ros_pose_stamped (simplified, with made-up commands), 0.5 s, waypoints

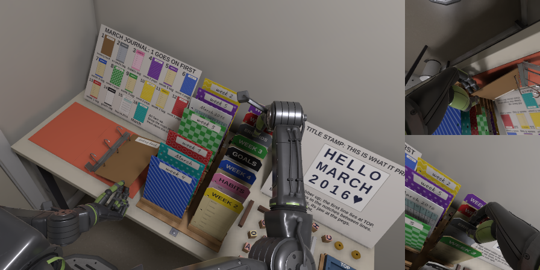R 632 -330 252, 3 9 -100, 100 -2 3, 3, tips 15 38 124, 23 55 126, 7 56 125, -10 40 66, -21 39 59. L 361 -38 46, 100 0 -2, 2 30 95, 12, tips 15 -32 124, 26 -58 126, 6 -59 125, -10 -43 57, -22 -41 52. Base. Camera 62 -296 824, 62 13 -77, 42 -89 19
right_pose: {position: {x: 0.6317, y: -0.3302, z: 0.2524}, orientation: {x: -0.713, y: -0.700, z: -0.040, w: 0.021}}
right_gripper: {position: 0.0027}
right_thumb: {thumb_x: 0.0154, thumb_y: 0.0375, thumb_z: 0.1242}
right_index: {index_x: 0.0234, index_y: 0.0550, index_z: 0.1255}
right_middle: {middle_x: 0.0066, middle_y: 0.0556, middle_z: 0.1249}
right_ring: {ring_x: -0.0098, ring_y: 0.0400, ring_z: 0.0660}
right_little: {little_x: -0.0211, little_y: 0.0394, little_z: 0.0593}
left_pose: {position: {x: 0.3613, y: -0.0385, z: 0.0465}, orientation: {x: 0.425, y: 0.575, z: 0.413, w: 0.564}}
left_gripper: {position: 0.0116}
left_thumb: {thumb_x: 0.0148, thumb_y: -0.0321, thumb_z: 0.1242}
left_index: {index_x: 0.0258, index_y: -0.0582, index_z: 0.1255}
left_middle: {middle_x: 0.0060, middle_y: -0.0592, middle_z: 0.1251}
left_ring: {ring_x: -0.0100, ring_y: -0.0426, ring_z: 0.0567}
left_little: {little_x: -0.0221, little_y: -0.0412, little_z: 0.0517}
base: {forward: 0.0000, left: 0.0000, turn_left: 0.000}

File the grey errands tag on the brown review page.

right_pose: {position: {x: 0.6333, y: -0.3304, z: 0.2650}, orientation: {x: -0.713, y: -0.700, z: -0.035, w: 0.027}}
right_gripper: {position: 0.0008}
right_thumb: {thumb_x: 0.0183, thumb_y: 0.0646, thumb_z: 0.1118}
right_index: {index_x: 0.0208, index_y: 0.0402, index_z: 0.1195}
right_middle: {middle_x: 0.0052, middle_y: 0.0428, middle_z: 0.1184}
right_ring: {ring_x: -0.0098, ring_y: 0.0405, ring_z: 0.0635}
right_little: {little_x: -0.0211, little_y: 0.0395, little_z: 0.0573}
left_pose: {position: {x: 0.3505, y: -0.0368, z: 0.1059}, orientation: {x: 0.407, y: 0.514, z: 0.469, w: 0.592}}
left_gripper: {position: 0.0314}
left_thumb: {thumb_x: 0.0148, thumb_y: -0.0237, thumb_z: 0.1242}
left_index: {index_x: 0.0238, index_y: -0.0698, index_z: 0.1256}
left_middle: {middle_x: 0.0060, middle_y: -0.0698, middle_z: 0.1251}
left_ring: {ring_x: -0.0100, ring_y: -0.0415, ring_z: 0.0643}
left_little: {little_x: -0.0216, little_y: -0.0396, little_z: 0.0581}
base: {forward: -0.0003, left: -0.0003, turn_left: 0.000}
